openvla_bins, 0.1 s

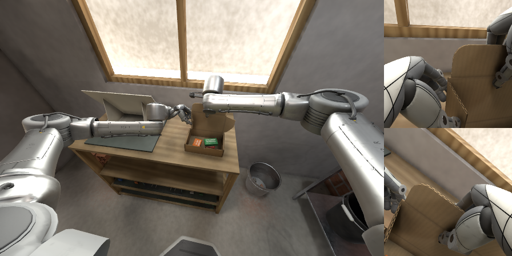R 86 -77 714, 0 75 66, 17 -65 74, 0, tips 17 44 134, 24 57 135, 5 57 134, -11 56 131. L -7 -49 737, 65 53 54, -8 76 -65, 36, tips 14 -24 135, 25 -77 136, 6 -76 135, -11 -77 131. Base. Head 10 43. Camera 1397, 0 -73 -68

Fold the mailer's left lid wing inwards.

128 128 128 128 128 128 0 128 128 128 128 130 128 128 128 128 128 128 128 129 128 128 128 128 128 92 128 128 128 128 128 128 128 128 128 128 128 128 128 128 128 128 128
